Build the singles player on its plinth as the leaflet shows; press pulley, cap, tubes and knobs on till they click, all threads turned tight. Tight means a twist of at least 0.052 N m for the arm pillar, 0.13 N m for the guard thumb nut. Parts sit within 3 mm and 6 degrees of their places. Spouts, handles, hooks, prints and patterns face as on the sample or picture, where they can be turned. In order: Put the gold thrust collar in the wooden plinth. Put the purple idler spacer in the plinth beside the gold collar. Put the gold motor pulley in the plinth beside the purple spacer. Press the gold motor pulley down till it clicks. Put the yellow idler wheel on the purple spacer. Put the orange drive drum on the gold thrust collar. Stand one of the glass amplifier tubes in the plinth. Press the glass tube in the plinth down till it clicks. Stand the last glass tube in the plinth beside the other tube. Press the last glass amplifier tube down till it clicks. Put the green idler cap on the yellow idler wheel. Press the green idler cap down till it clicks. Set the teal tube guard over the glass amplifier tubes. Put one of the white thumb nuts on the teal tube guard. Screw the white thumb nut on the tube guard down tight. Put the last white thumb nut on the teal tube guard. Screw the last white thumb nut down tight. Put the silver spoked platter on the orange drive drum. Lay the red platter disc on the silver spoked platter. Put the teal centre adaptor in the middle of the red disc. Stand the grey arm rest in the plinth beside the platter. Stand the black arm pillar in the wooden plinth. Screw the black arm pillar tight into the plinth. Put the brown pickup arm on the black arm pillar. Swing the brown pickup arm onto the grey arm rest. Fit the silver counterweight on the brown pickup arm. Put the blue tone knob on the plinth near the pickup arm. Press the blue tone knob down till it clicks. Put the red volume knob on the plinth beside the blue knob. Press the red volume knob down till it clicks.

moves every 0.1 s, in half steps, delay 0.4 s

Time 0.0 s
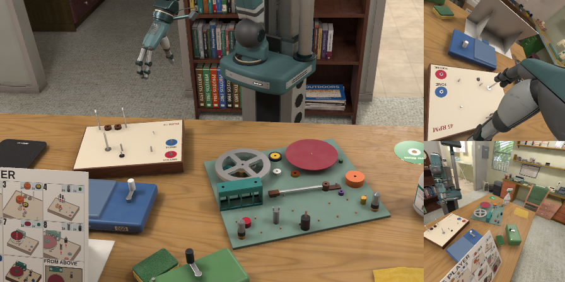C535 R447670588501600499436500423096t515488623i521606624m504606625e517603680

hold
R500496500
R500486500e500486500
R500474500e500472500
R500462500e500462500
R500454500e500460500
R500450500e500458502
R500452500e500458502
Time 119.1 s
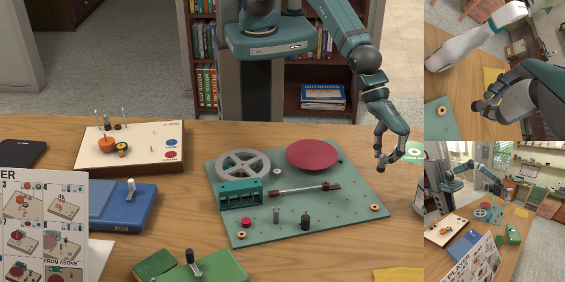C535 R592689486479596483563500422011t515532625i524557626m507560626e554606593

B492500453
B490500446
R498498500 B489501440
B488501435
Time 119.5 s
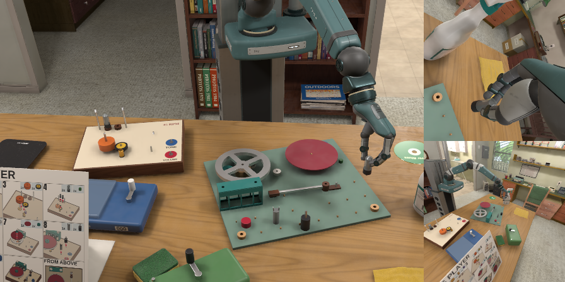C535 R580689484478596484558500419011t515532625i524557626m507560626e549606593

B487501430
B487501426
R498500500 B486501421
B485501419
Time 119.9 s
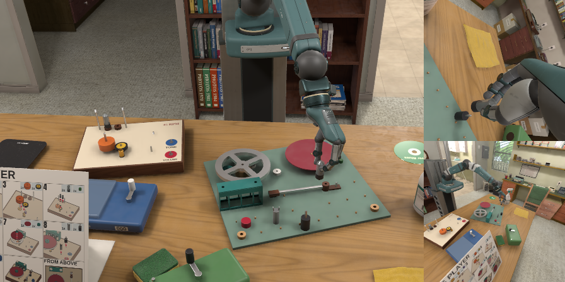C535 R549689483476596488545500411011t515533625i524557626m507560626e535606595

B485501418
R500498500500500500500 B485501418
B486501419
B486501419
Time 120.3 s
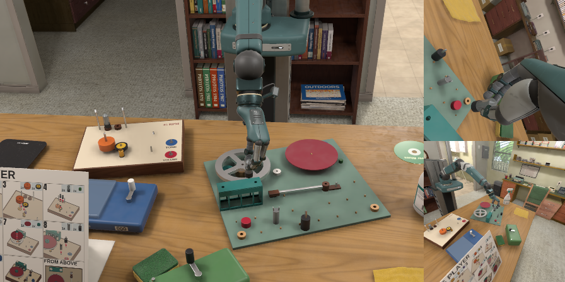C535 R504689488474596494524500403011t515533625i524557626m507560626e516606601

B486501421
B486501425
B487501430
B488501435
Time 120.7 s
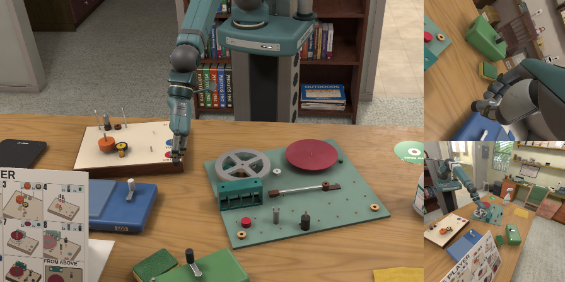C535 R458689506473596500499500400011t515533625i524557626m507560626e497606613

R500500500 B489501441
B491501449
R502500500 B492501456
B493501463
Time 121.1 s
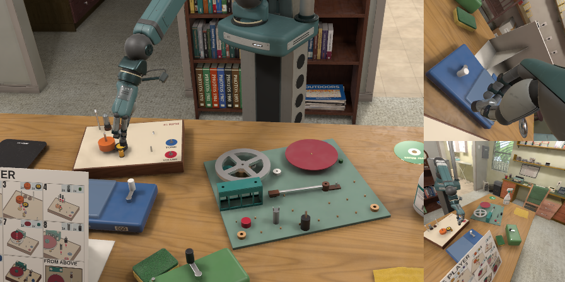C535 R420689532474596506477500403011t515533625i524557626m507560626e483606627

B495501471
R500498500 B497501480
R500500498 B498500489
R502500498
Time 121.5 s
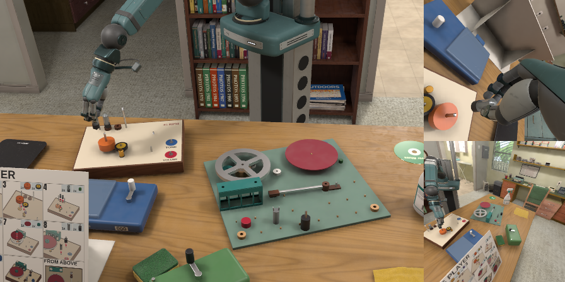C535 R398689556475596511461500408011t515533625i524557626m507560626e475606639

hold
hold
hold
hold
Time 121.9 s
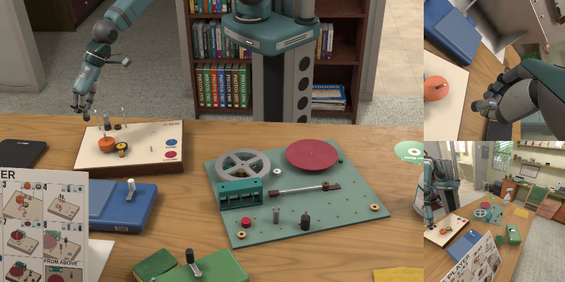C535 R390689566476596512455500411011t515533625i524557626m507560626e472606644

R511502516
R525506534
R539510553500502500500
R548514566
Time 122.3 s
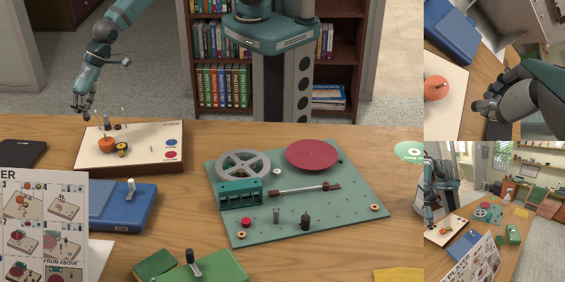C535 R390689566476596512455500411011t515533625i524557626m507560626e472606644

R551520571500504500500
R546528568
R535542550t501511497m499493497
R522550530
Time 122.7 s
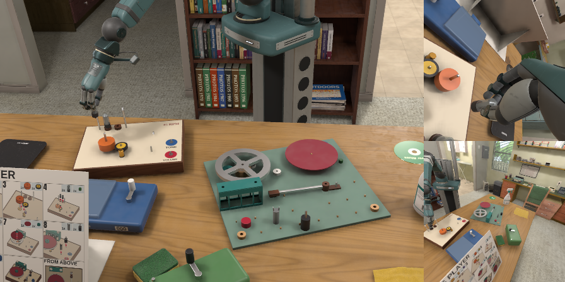C535 R396691574476596512455500411011t515533625i524557626m507560626e475599648

R511548516
R504538507t501512497
R500520502500502498500
R500508500
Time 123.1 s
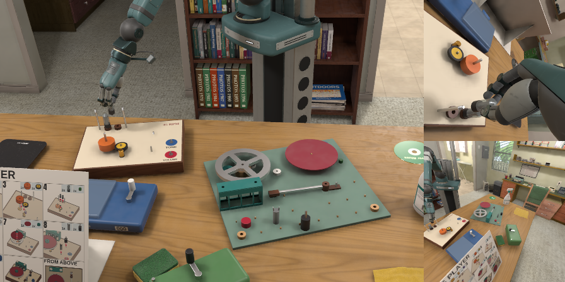C535 R405698587475596512453499412011t515533625i524557626m506560626e479591653

R500500500500500500500i498495498
hold
hold
R500504500499504496500
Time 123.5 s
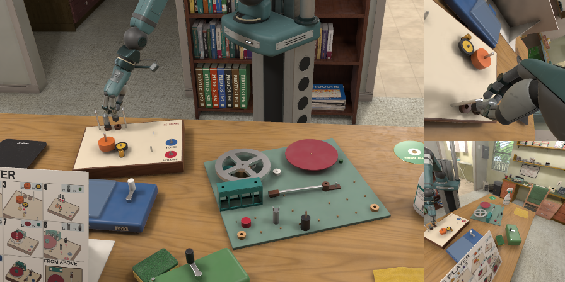C535 R406705588476596513452500412011t516533625i524557626m506560626e477593652

R500510498499508494500
R500516498499506494500
R500518500
R500518500
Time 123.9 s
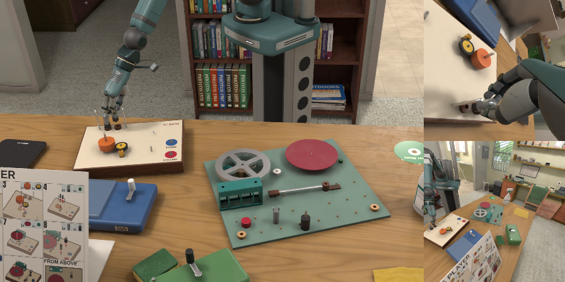C535 R406705588477597513452500412011t516533625i524558625m506560626e477593652

R500516500
hold
Rt500512496
hold
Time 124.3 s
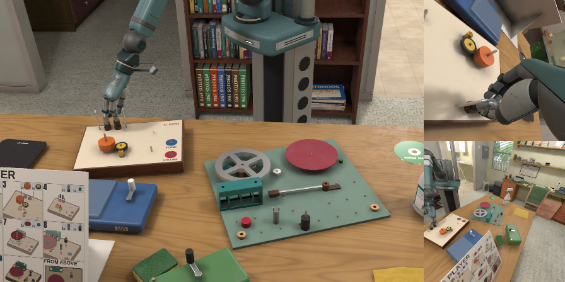C535 R406708588480597513449501414011t516533625i524558625m506560626e476595651

hold
Rt500506499i500497499m500497499
Rt500500501i500500501m500499500
Rt500498500i500502500m500502500
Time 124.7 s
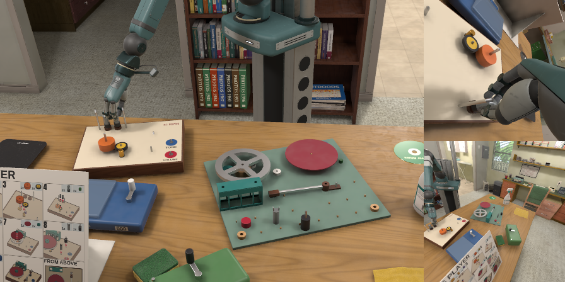C535 R406710588480597513449501414011t515533625i524558625m506560626e475596650

Rt500496500i500504500m500504500
Ri500504499m500504499
Rm500503500
Rt500500499i500503500m500501500
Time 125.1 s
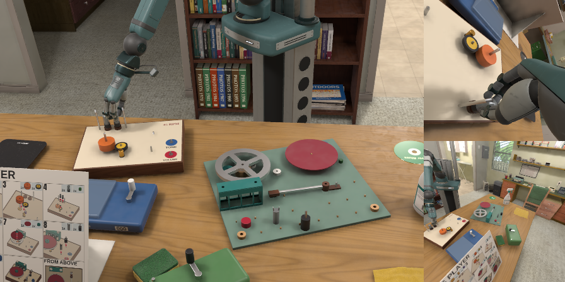C535 R406710588480597513449501414013t515531625i524558626m506560626e475596650

hold
R500490502498502500500t500501499
R501470504498504498500t500501500
R504462507495510495500t500489500i500512500m500511500
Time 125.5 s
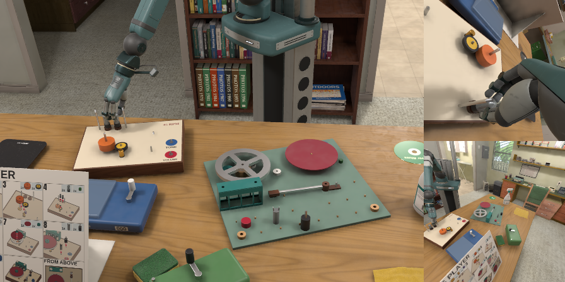C535 R406710588480597513449501414021t515528625i524563625m506565626e475596650

R507472513492518489500t500488500m500512500
R508482519489524488500
R508486521487526486500
R508488521487528486500
R508490521487526486500
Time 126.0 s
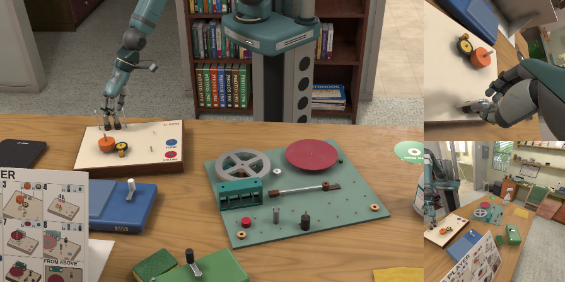C535 R407705589482598511446500416024t515527624i524566626m506567626e477593652

R507498517490522490500
R504508511494514493500
R501514506497508496500
hold
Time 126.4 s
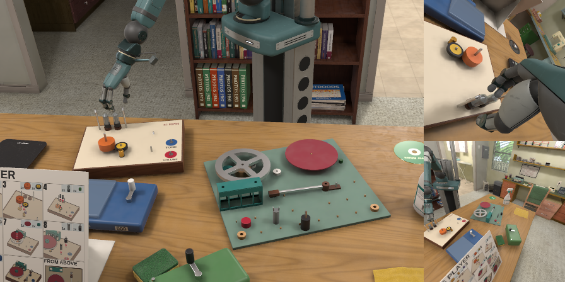C535 R409702592494600504431499428044t515517624i524576626m506576626e479589656

R500508502500500500500
R502516502
R502524502
R503526504
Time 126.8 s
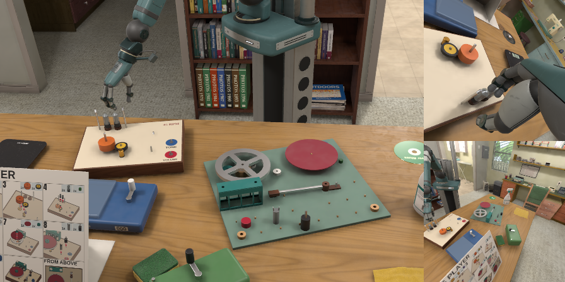C535 R411703595500600499423499436044t515517624i524576626m506576626e479589657

R504536507i500502500
R504544507
R506548509i500503501
R501538506505500495500
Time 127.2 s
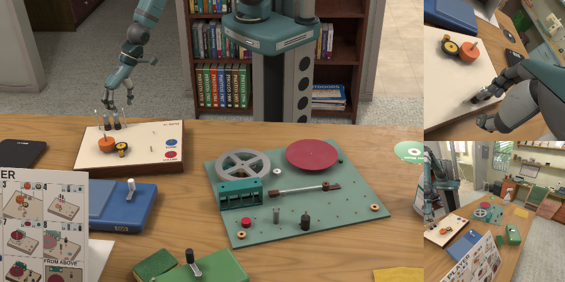C535 R411705595499600498423498436043t515517624i524574625m506576626e478590656

Ri501513503
Ri501514502
Ri502516502
R492502500i502517502
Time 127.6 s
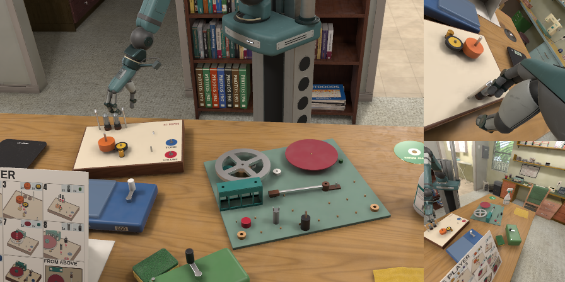C535 R412710596498600498423498436040t515517624i523567623m506576626e477592655

R489486496i502519502
R486466493i502520501
R488450492i502520501
R490458492505494503500t500512500i501498500m500488499
R491480487508484509500i499491499
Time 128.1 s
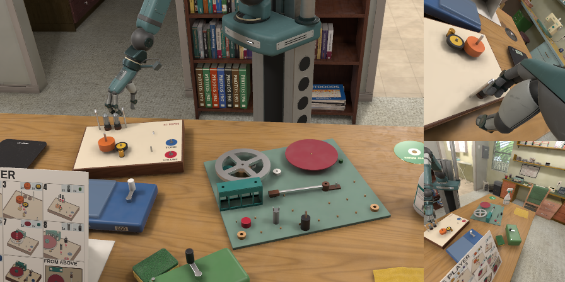C535 R412710596499600499423498436040t515517624i523569625m506576626e477591655

R493496483511476512500t500507500i499492499m500494500
R492504481513472514500t500503500i499493499m500497500
R492504481513472516500t500502500i500495500
R493502483513472516500t500499500i500499500m500499500
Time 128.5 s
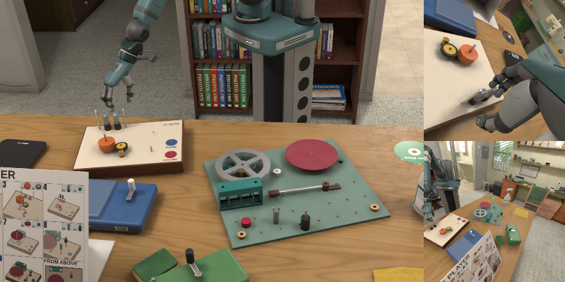C535 R410702595499600500424499435045t515519624i525584626m506574626e479588657

R493510483513474514500t500507499i500498500m500496499
R493526485511478512500t500501500i500495500m500499500
R496538489506484509500i500495500
R499540494503492505500i500495500
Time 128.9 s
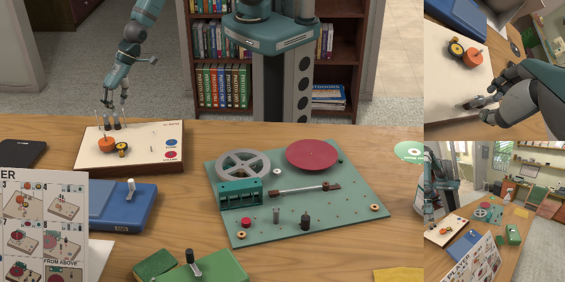C535 R408701591488599508438499421026t515528624i524571625m506566625e479590655

R502530500m500501500
R502516500
R500504500
hold
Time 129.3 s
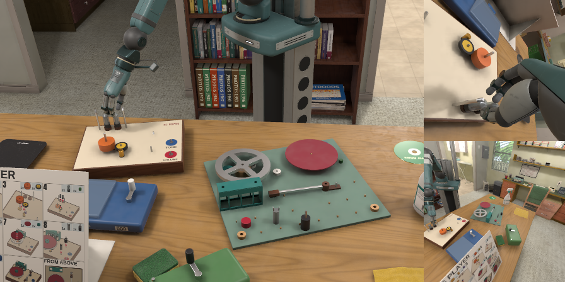C535 R406706588477596513452500412020t515530624i524567625m506564625e477594652

hold
Rt500505500i500495500m500496500
hold
Ri500495500m500496500
Rt500499500i500495500m500495500
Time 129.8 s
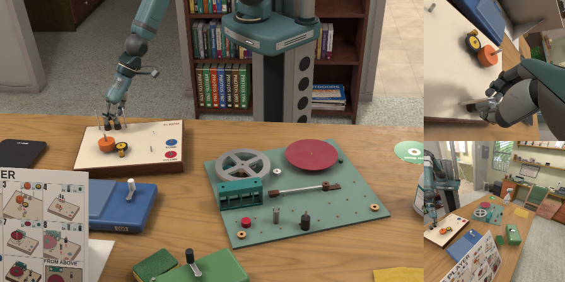C535 R406710588476596513453500412020t515529624i524565625m506565625e475596650

Rt500502500i500499500m500499500
Rt500505498i499499499m500499499
hold
Rt500507498i499498499m500498499
Rt500506499i500497499
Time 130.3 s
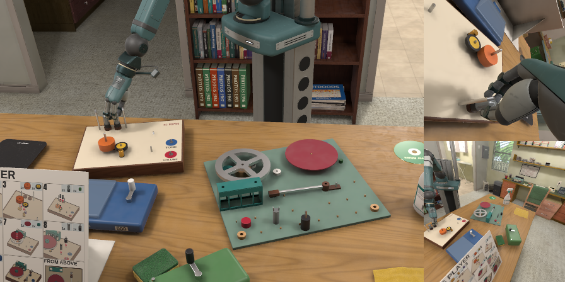C535 R406710588476596513453500412014t515531625i524559626m506560626e475596650

hold
R500498500m500497499
R500494500
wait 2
Rt500504499m500498499
Rt500501500i500499500m500499500
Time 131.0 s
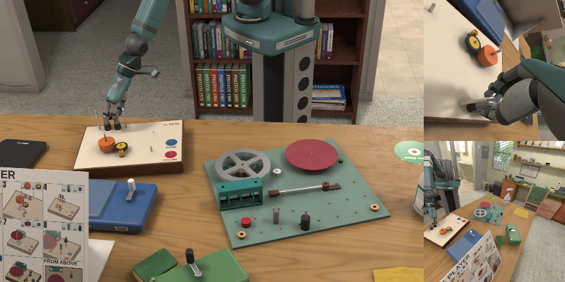C535 R406710588476596513453500412013t515533624i524560625m506561625e475596650

Rt500499500i500501500m500501500
R500496500t500497500i500504500m500503500
Rt500496500i500505500m500504500
Rm500503500
R500500500
hold
R500496500
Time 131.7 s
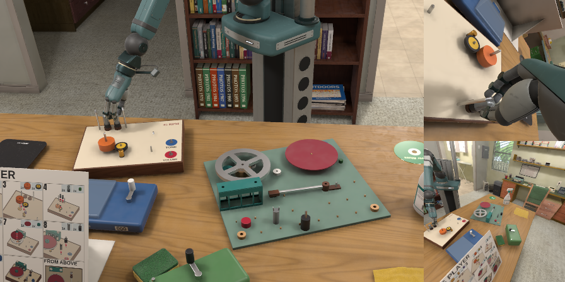C535 R406709588476596513453500412017t515530625i524562625m506563625e476596651

R502478500
R506456499
R520444496500498498500
R538448488500496498500i499501500m500501500
R567468478499492496500
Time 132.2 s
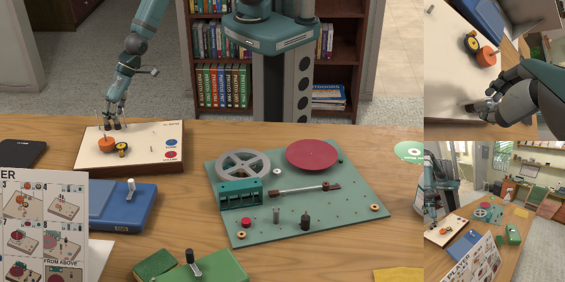C535 R406709588476596513453500412022t515528625i524565625m507565626e476596651

R590490472499490494500
R602504469499488494500
R603510467499488494500
R605512466499486494500
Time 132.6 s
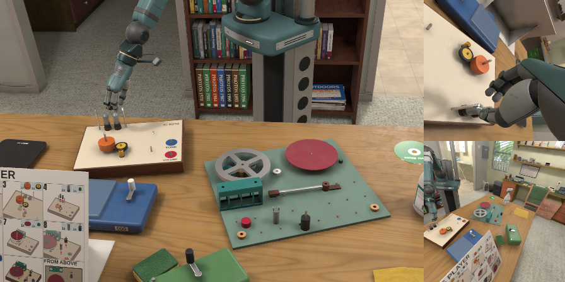C535 R411699587477596512454500411023t515528625i524565625m507566626e481589653

R607512466501486494500
R607510466501486494500
R607510466501486494500
R607512464501484494500
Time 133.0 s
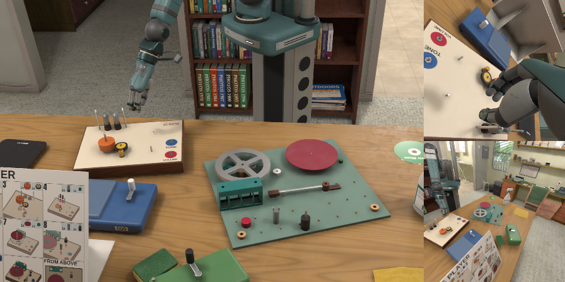C535 R434699580480597509463501407024t515528625i523566625m507566626e492584651

R607512464499484494500
R607512466499484494500
R607510466501484494500
R609510466503484493500
